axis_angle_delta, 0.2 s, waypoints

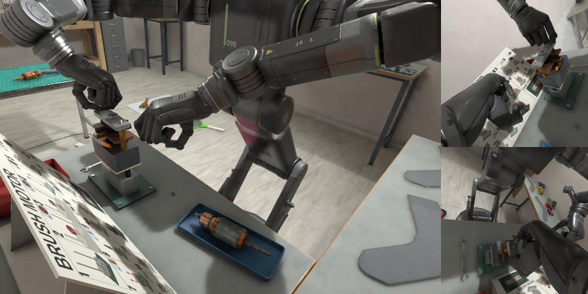R 447 -115 1021, 0 0 -100, -80 60 0, 0, tips 17 35 106, 19 55 108, 6 45 63, -10 42 56, -22 41 51. L 438 102 1018, 25 -18 -95, -77 55 -31, 10, tips 17 -29 106, 18 -65 108, 6 -43 74, -10 -40 66, -21 -39 59. Base. Camera 694 490 1303, -64 -56 -52, -69 72 6

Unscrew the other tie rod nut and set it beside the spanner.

right position: -0.1 -0.1 0.2; rotation: -0.02 0.04 -1.00 1.5; gripper: 0.1; thumb: 0.0 -0.1 0.0; index: 0.0 0.1 0.0; middle: 0.0 -0.1 0.1; ring: 0.0 0.0 0.0; little: 0.1 0.0 0.0
left position: 0.0 0.0 0.0; gripper: 1.0; thumb: 0.0 0.1 0.0; index: 0.0 0.0 0.0; middle: 0.0 0.0 0.0; ring: 0.0 0.0 0.0; little: 0.0 0.0 0.0
base: 0.0 0.0 0.0
